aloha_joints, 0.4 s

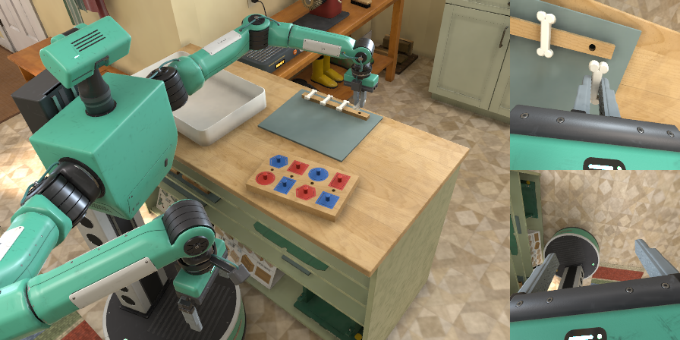R joints 125 60 -107 107 -70 98 -134, 523 -334 1133, 0 0 -100, 0 -100 0, 110. L joints 101 71 -112 68 -82 80 -107, 584 672 916, 0 0 -100, 98 -22 0, 12. Torso joints 601. Base. Camera 850 -691 1882, -35 65 -68, 92 39 -10
[1.771, 1.237, -1.963, 1.183, -1.435, 1.403, -1.867, 0.11, 2.186, 1.039, -1.866, 1.864, -1.213, 1.715, -2.336, 1.00, 0.601, 0.000, 0.000, 0.000]

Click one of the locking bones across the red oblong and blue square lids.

[1.784, 1.226, -1.935, 1.442, -1.477, 1.417, -1.577, 0.00, 2.186, 1.039, -1.865, 1.863, -1.213, 1.715, -2.337, 1.00, 0.601, 0.000, 0.000, 0.000]
